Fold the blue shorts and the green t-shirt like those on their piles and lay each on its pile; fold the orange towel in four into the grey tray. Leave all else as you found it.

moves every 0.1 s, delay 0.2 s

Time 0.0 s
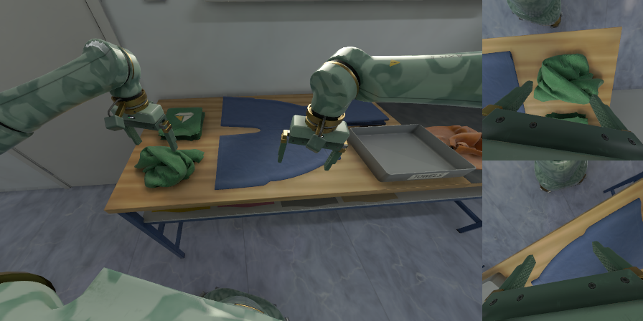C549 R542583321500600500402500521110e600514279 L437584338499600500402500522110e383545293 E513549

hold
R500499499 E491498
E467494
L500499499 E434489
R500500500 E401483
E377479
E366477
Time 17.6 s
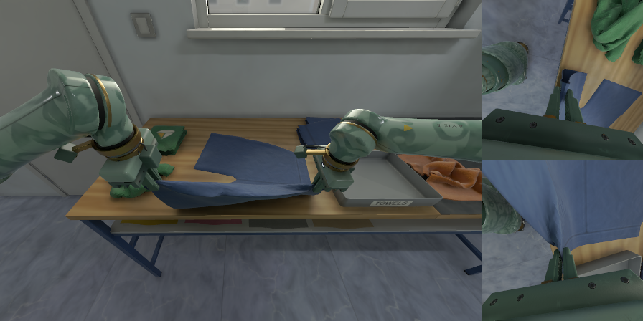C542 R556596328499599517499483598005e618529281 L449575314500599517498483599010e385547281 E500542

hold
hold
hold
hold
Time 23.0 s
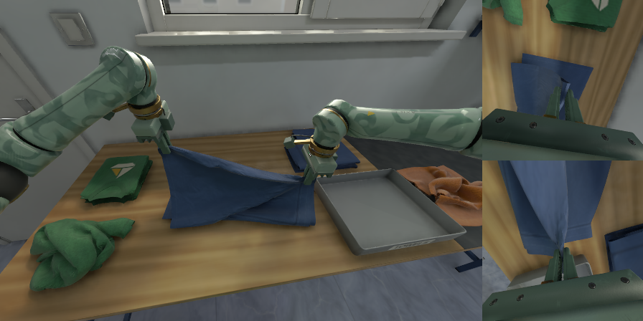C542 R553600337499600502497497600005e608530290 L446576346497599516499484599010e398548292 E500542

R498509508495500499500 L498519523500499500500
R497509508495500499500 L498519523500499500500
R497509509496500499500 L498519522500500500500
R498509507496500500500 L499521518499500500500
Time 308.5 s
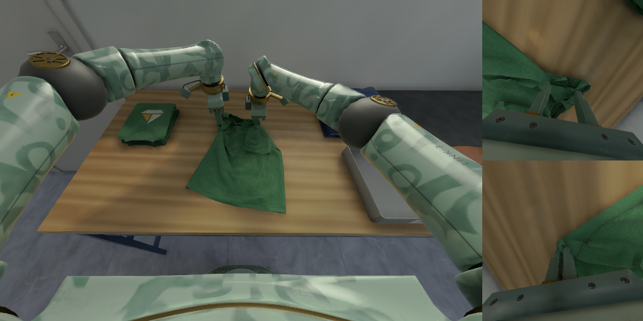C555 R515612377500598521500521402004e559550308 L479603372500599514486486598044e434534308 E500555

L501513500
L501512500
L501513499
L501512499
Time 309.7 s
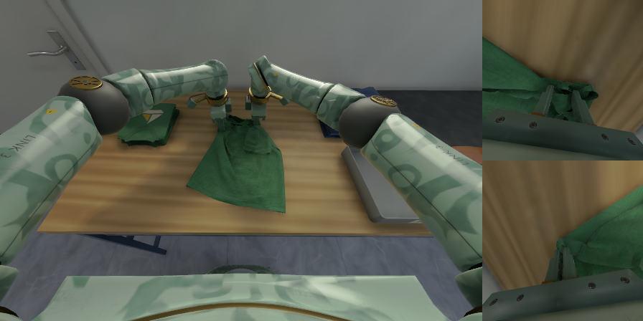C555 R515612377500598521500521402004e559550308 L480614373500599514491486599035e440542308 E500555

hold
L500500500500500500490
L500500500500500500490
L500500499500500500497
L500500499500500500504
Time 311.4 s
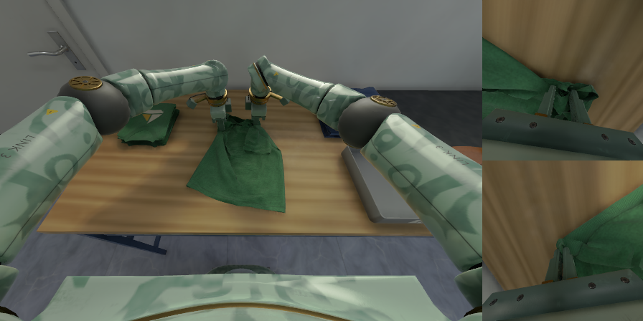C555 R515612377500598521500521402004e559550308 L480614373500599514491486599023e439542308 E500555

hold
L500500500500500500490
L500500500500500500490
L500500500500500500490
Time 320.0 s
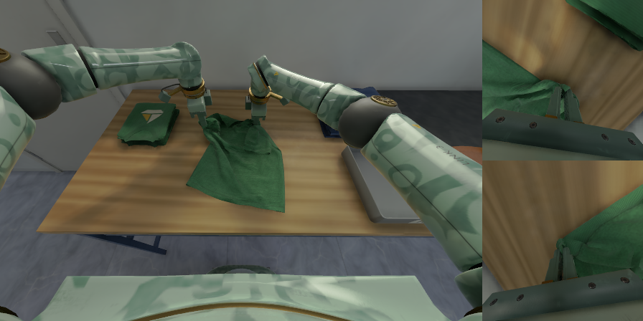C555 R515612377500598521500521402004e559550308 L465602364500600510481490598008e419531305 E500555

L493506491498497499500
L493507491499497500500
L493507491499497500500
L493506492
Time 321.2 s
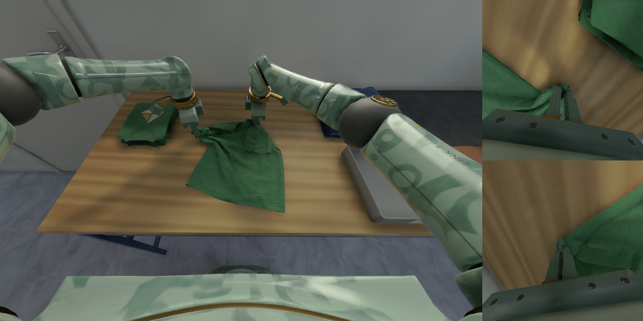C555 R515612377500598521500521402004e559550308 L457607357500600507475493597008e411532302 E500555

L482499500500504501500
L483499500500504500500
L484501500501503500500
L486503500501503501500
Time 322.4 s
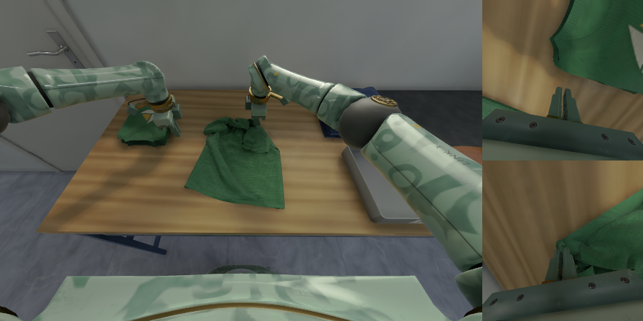C555 R515612377500598521500521402004e559550308 L440610357500600507490493599005e400535297 E500555

hold
hold
L500499500
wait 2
L507486498500493500520
L514471497500486499540
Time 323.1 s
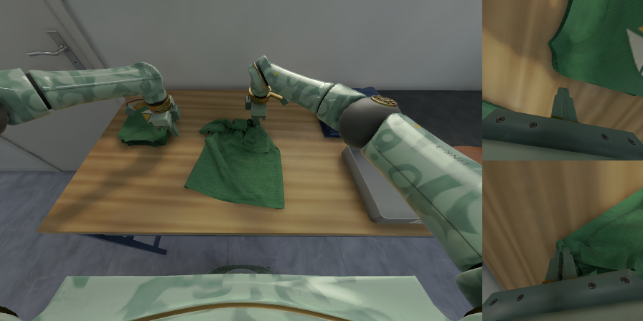C555 R515612377500598521500521402004e559550308 L439611357500600507491493599000e399535296 E500555

L517465496500483499500
L516468496499482499506
L515479498499482498500
L513489499500482497506
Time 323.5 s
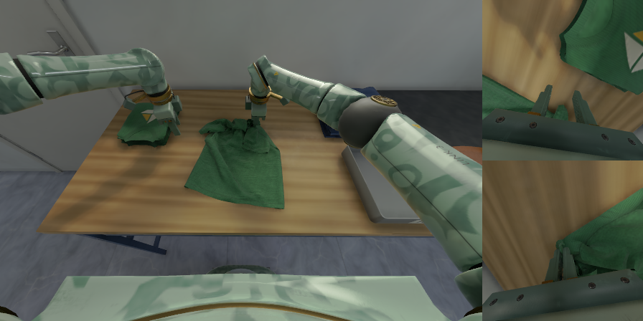C555 R515612377500598521500521402004e559550308 L443601357500600508475493597040e400529297 E500555

L512495500500482497500
L512495500500482497505
L512495500501482497500
L512495500501482496506
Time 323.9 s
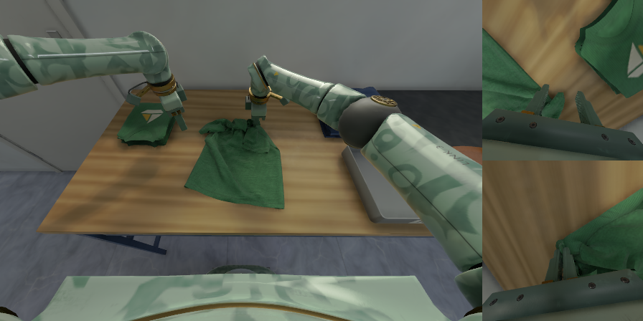C555 R515612377500598521500521402004e559550308 L449595356501600508450494586052e403525298 E500555

L511496500500482496500
L512495500500482497506e507492502
L512495500500482497500e508489502
L512495500501482497505e506491501
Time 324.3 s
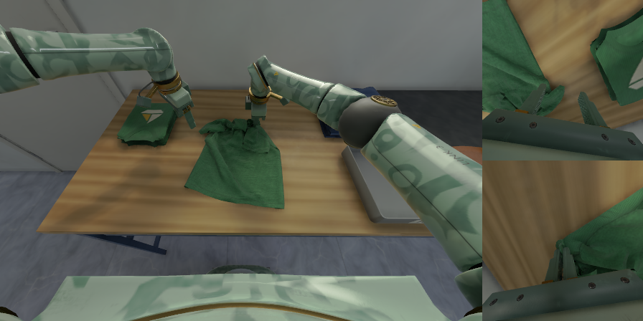C555 R515612377500598521500521402004e559550308 L454593357504599509428497569063e405523298 E500555

L512495500501482497500
L511495500500482497506
L511495500500482497500
L511496501501483497500
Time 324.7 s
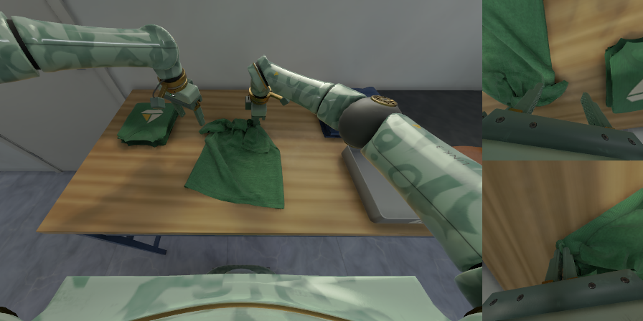C555 R515612377500598521500521402004e559550308 L459591357506599512412499547074e408519299 E500555

L507498500500489498500
hold
hold
hold
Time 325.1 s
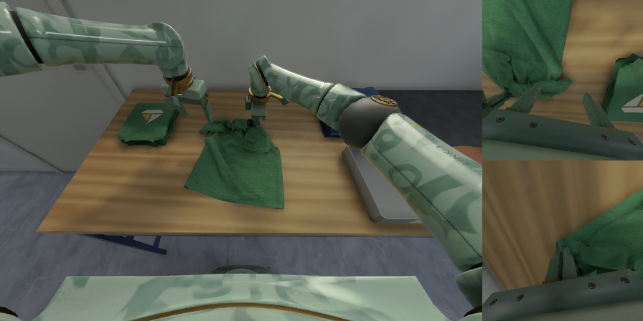C555 R515612377500598521500521402004e559550308 L463590357506599514403503526080e410517300 E500555

hold
L500499499
L500499498
hold
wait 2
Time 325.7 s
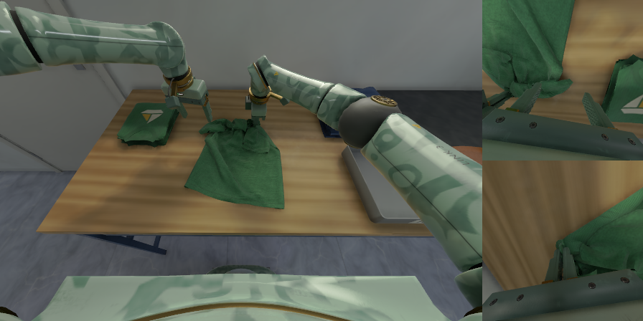C555 R515612377500598521500521402004e559550308 L463590357507599513403503526080e410517300 E500555

L500502501501507501497
L500505503501514502500
L499507503500517503500
L499507503500517503495
L499507503500517502500
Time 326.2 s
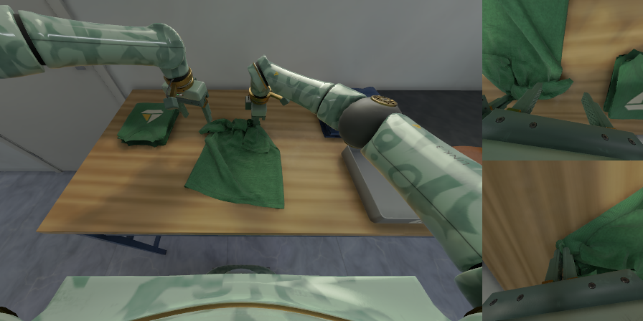C555 R515612377500598521500521402004e559550308 L463591358507599513406502535077e410518300 E500555

L499506503500517502497
L499506503501517503500
L500506503501517503497
L499507503500517503500
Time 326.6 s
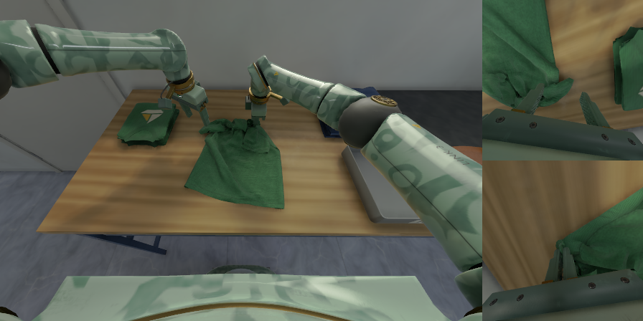C555 R515612377500598521500521402004e559550308 L463594359506599511419499558069e411523301 E500555

L499507504500517503497
L499507503501516503500e504505502
L499506503501516502500e504503502
L499505503500517502500e504506502
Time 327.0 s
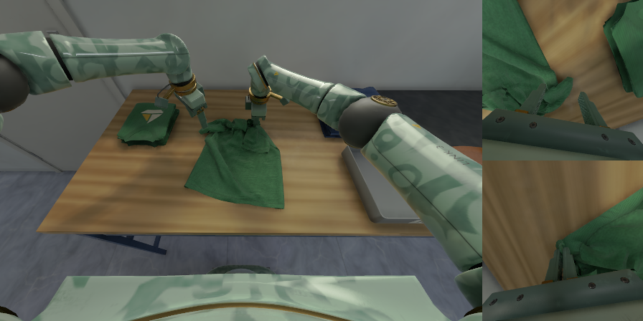C555 R515612377500598521500521402004e559550308 L462597361504599510436495577063e413527303 E500555

L499506503500517503495
L499507503501516503500
L499506504501516503497
L499507503500517503500
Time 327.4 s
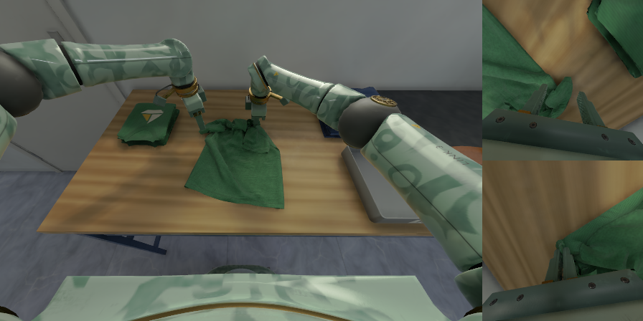C555 R515612377500598521500521402004e559550308 L462600362503600509457493590058e415529304 E500555

L499506503500517503497
L499507503501517502500
L499507504501515502500
L499510502500510502500
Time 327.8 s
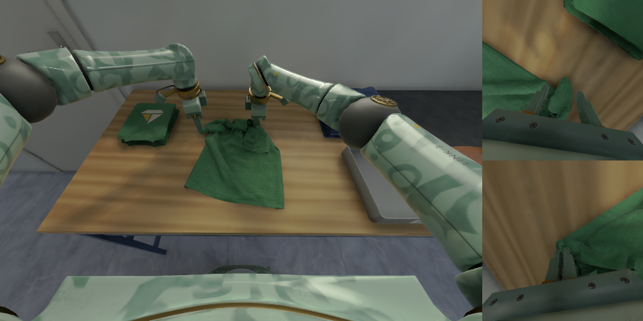C555 R515612377500598521500521402004e559550308 L462603364501600508482492598052e417533304 E500555

L500515500
L501517500
L500517500
L500517499
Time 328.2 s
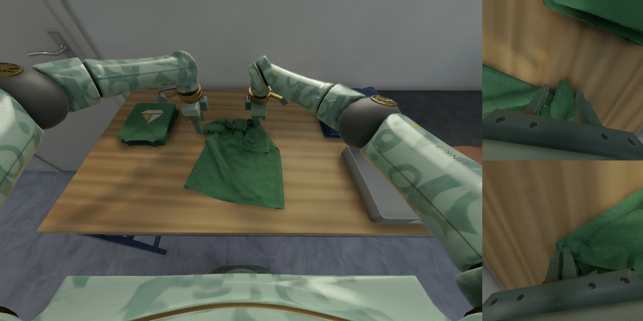C555 R515612377500598521500521402004e559550308 L461608365500600508497492600052e418537305 E500555

L500516499501500500494
L500510500
L500503501
hold
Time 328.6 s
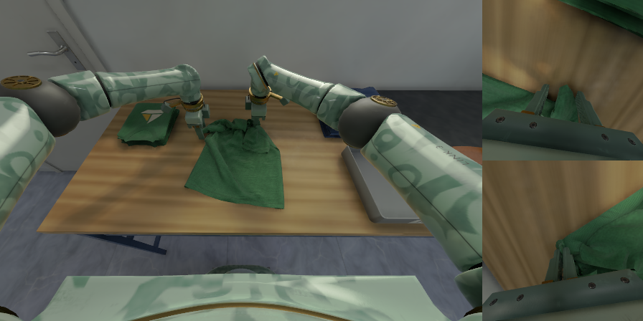C555 R515612377500598521500521402004e559550308 L461616365500600509497491600047e419541305 E500555

hold
hold
hold
L500501502501499500493
L500501503501499500487
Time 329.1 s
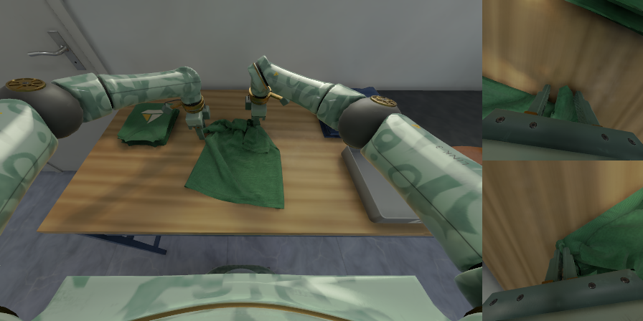C555 R515612377500598521500521402004e559550308 L461616365500600509497491600046e419542305 E500555

L500501503
L500500503502500499490
L500500503502500499490
L500500503501500500494
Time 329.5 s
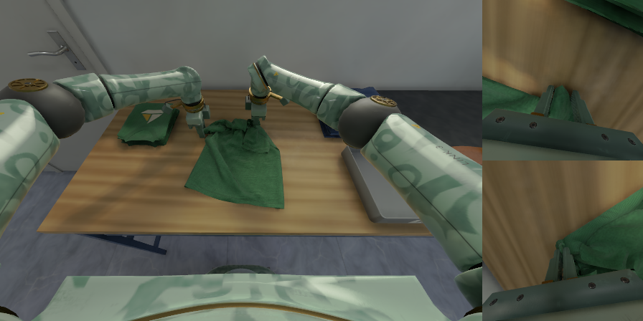C555 R515612377500598521500521402004e559550308 L461616366500600509496491600024e420542305 E500555

L501501503501500500500
L501501503501500500491
hold
L500500503501500500496
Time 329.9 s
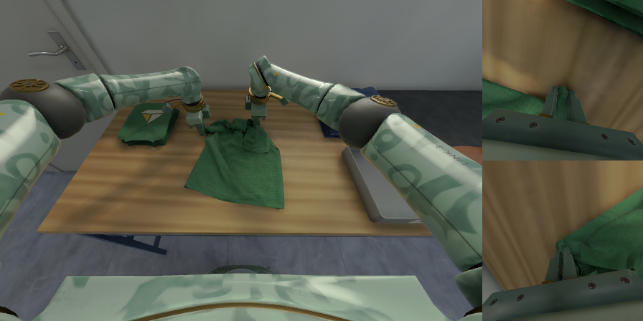C555 R515612377500598521500521402004e559550308 L461616367500599510496490599011e420542305 E500555

L500500503502500500500
L500500503
hold
hold
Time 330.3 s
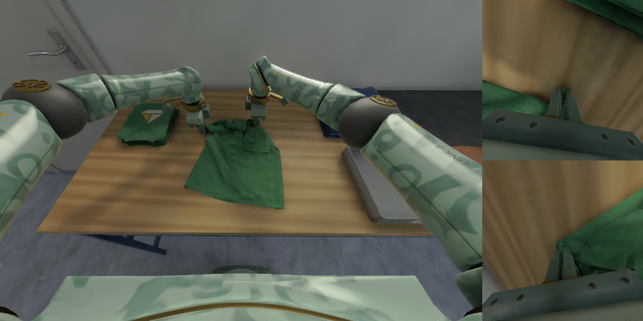C555 R515612377500598521500521402004e559550308 L461616368500599512496488599007e421542305 E500555

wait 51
L500496501e500494500
L500488502
L500481503501500500500
L499478503
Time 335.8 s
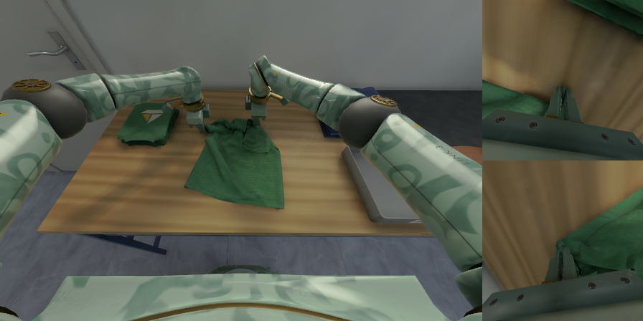C555 R515612377500598521500521402004e559550308 L461616369500599512496488599007e421541305 E500555

L499479502501500500500
L500480502
L499481505502500500500
L497482508503500500500
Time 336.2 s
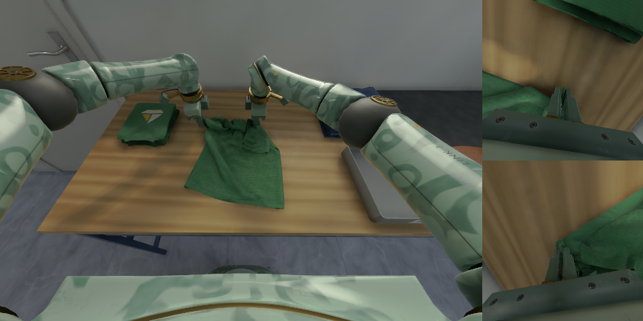C555 R515612377500598521500521402004e559550308 L461608370500599513496487599007e420537305 E500555

L496483510504500500500
L496484511504500500500
L496484512504500500500
L496484512504500500500
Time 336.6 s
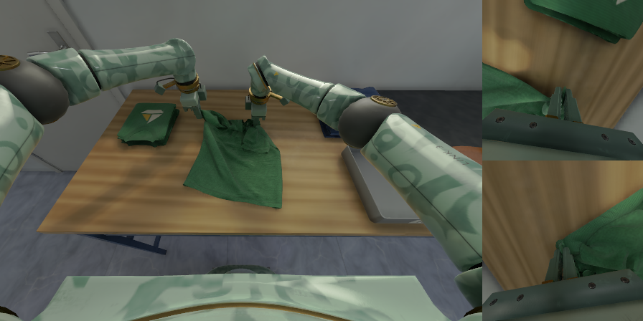C555 R515612377500598521500521402004e559550308 L460600373500599517496483598007e419534305 E500555

L497487508503500500500
hold
L500498501
hold
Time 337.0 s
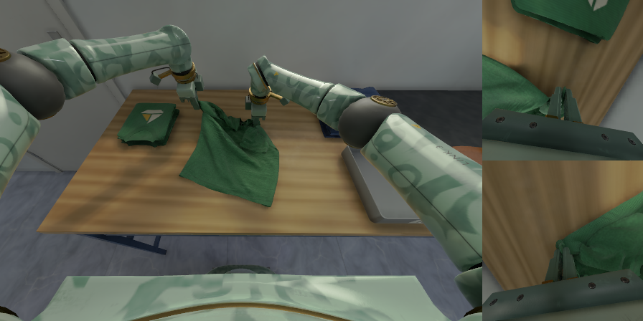C555 R515612377500598521500521402004e559550308 L458594378500598522496478597007e420531305 E500555

hold
hold
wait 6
L497504493499499500500
L493509486497498499500
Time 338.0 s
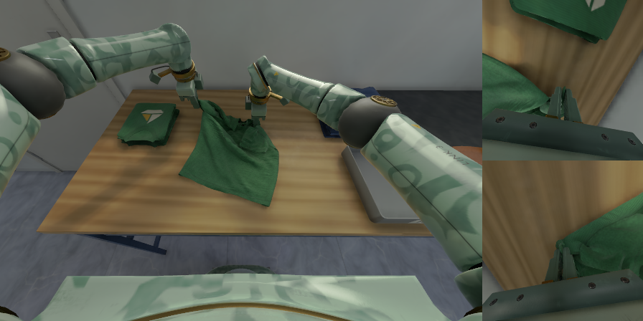C555 R515612377500598521500521402004e559550308 L458594379500597522496478597007e420531305 E500555

L491511483496498499500
L492511484496498500500
L492511484496498500500e490499497
L493511484496498500500
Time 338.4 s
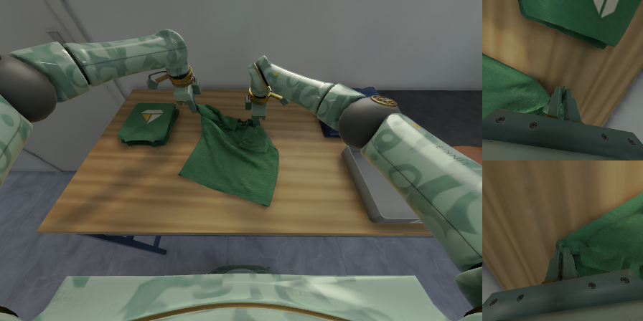C555 R515612377500598521500521402004e559550308 L456597374500598519494481598007e416532304 E500555

L494511485497497499500
L496512486497497499500
L496512486497497500500
L496512486497497500500
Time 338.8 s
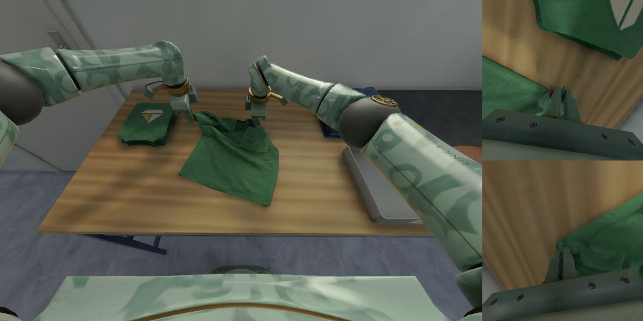C555 R515612377500598521500521402004e559550308 L453602368500599514491486599007e411532302 E500555

L496513487497497500500
L496513487497497500500
L497513486498497500500
L497511487498497499500
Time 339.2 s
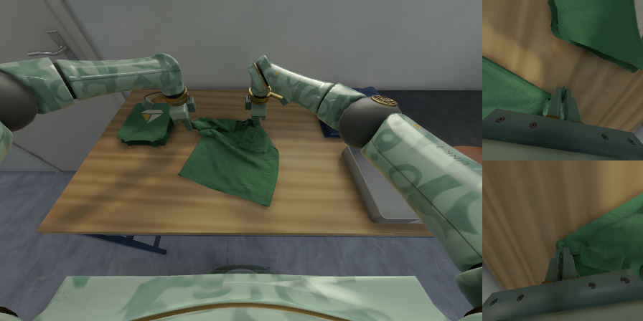C555 R515612377500598521500521402004e559550308 L452608362500600510486490599007e408534301 E500555

L498507492
L500502497499500500500
hold
hold
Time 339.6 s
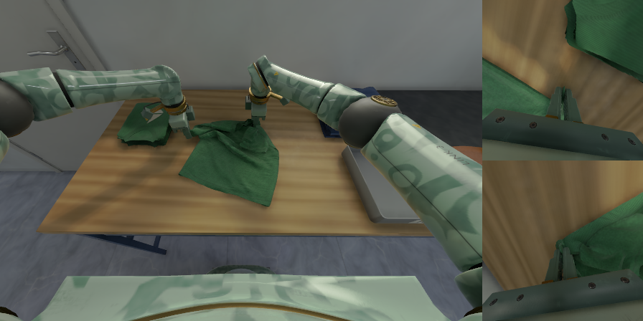C555 R515612377500598521500521402004e559550308 L450612357500600507482493598007e406536300 E500555

hold
hold
hold
R500499502501500500510 L500499499500500500510
R500499504501500500522 L499499499501500500527
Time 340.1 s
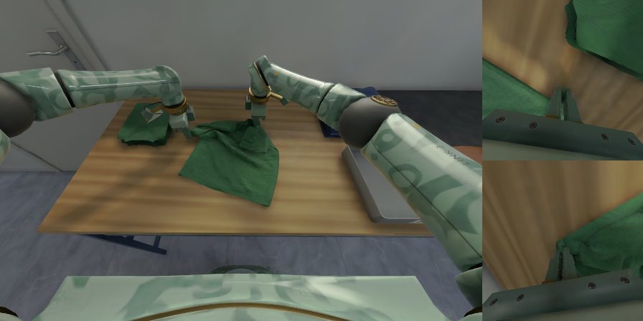C555 R515612377500598521500521402004e559550308 L450612357500600507483493598007e406536300 E500555

R500499505502500500500
R500499505502500500514 L499499500500500500516
R500499506502500500500 L499499500
R500496505502500500505 L499497499500500500503
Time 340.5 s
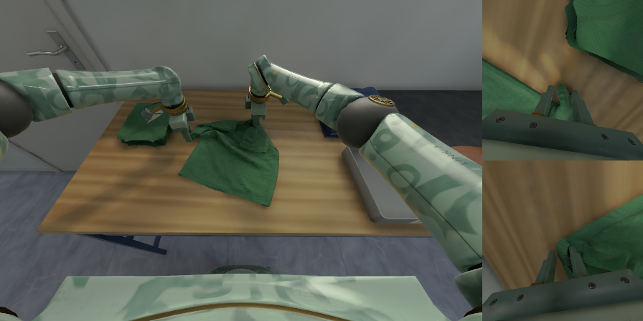C555 R515612378500597523500523403038e558550308 L450612357500600507483493598047e406536300 E500555

R500484502 L500484498
R501470500501500500505 L502469497
R502463498501500500500 L503462496
R502465497501500500500 L503464496
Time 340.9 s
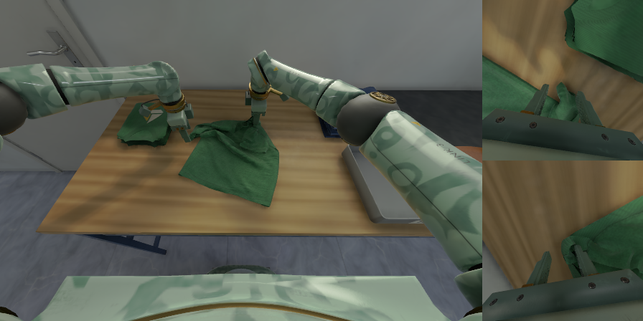C555 R515607380500597525500525403050e557548308 L450608357500600507483493598053e405535299 E500555

R501478498 L501478498
L500492499499500500503
hold
L500499500500500500500
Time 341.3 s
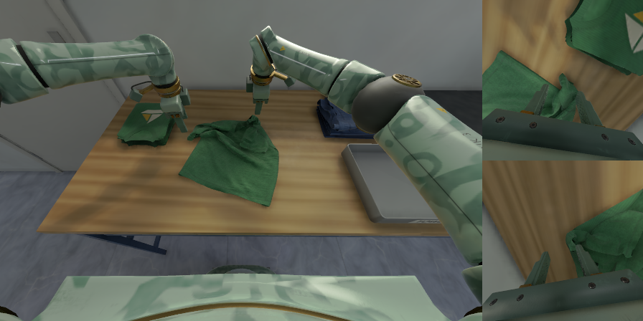C555 R516596380500597526500526403050e561542309 L451596356500600507483493598053e403528299 E500555

hold
hold
hold
hold
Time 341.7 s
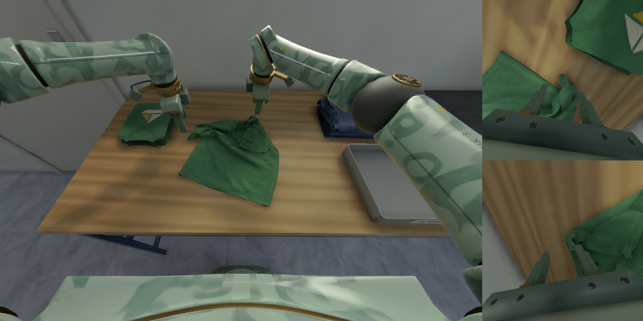C555 R516596380500597526500526403050e561541309 L451596356500600507483493598056e404527298 E500555

hold
hold
R500499498
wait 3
R500501480499501500500 L502501490500504500500
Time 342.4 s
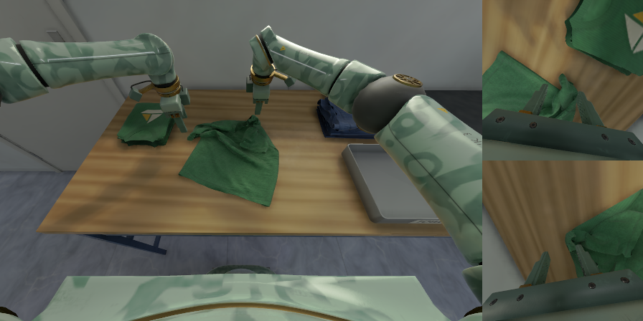C555 R516596380500597526500526403050e561541309 L451596356500600507483493598056e404527298 E500555

R501503460497502500500 L503503481500507500500e491498495
R503504450496502500500 L504503477500508500500e490497494
R502504450496502500500 L504503478500509501500
R501505450496502500500 L503504479500509501500
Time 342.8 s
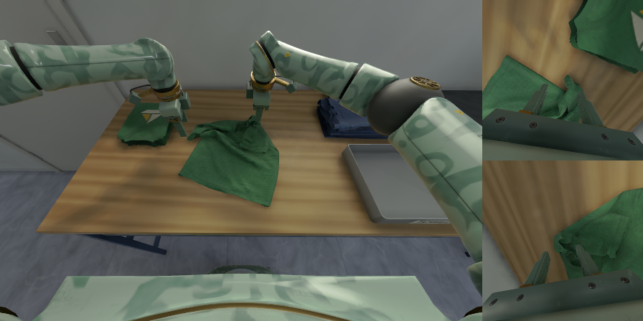C555 R516597369500597524498524403050e569542308 L452597351500600507489493599056e402527297 E500555

R502505451496503500503 L503505478500509500500
R502505450495503500500 L503504477499508500500
R501504450495502500500 L503503478499508500500
R501504451496502500500 L503504479500509500500
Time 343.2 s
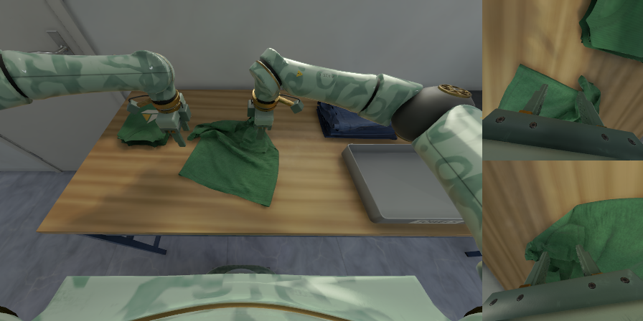C555 R517599349501598519495519402053e580544306 L453599342501600507502493600056e398527295 E500555

R501505451496502500500 L503504478500509500500
R502505450495503500500 L503504478499509501500
R502504450495503500500 L503504478499508501500
R501504451496502500500 L503504478500508500500
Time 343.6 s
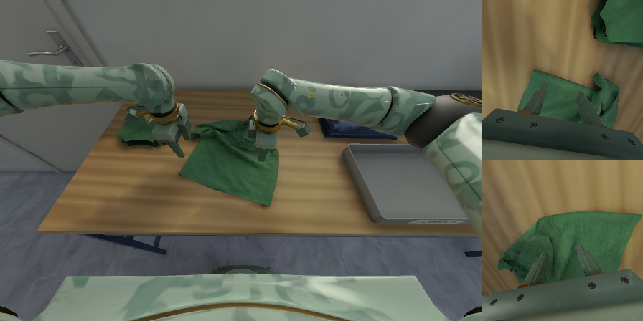C555 R517601328501599514492514401053e587547304 L455601333501600506515494599056e394528293 E500555

R501505451496502500500 L503504478500509500500
R501505451496503500500 L503504478499509500500
R502505454496502500500 L504505480499508500500
R501511471497501500500 L502511487500505500500
